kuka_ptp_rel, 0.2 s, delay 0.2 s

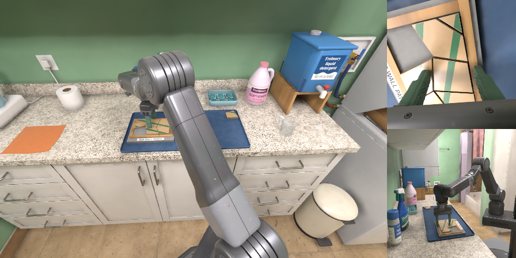R joints -69 55 50 2 77 -50, 349 584 919, -5 -2 -100, 88 47 -6, 64. Torso joints 418. Camera -99 49 1466, 62 41 -67, 55 -84 0

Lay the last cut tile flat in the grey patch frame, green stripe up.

PTP_REL {A1 1.16, A2 -1.41, A3 1.35, A4 -0.36, A5 -0.19, A6 -2.08}
GRIP(58.4)
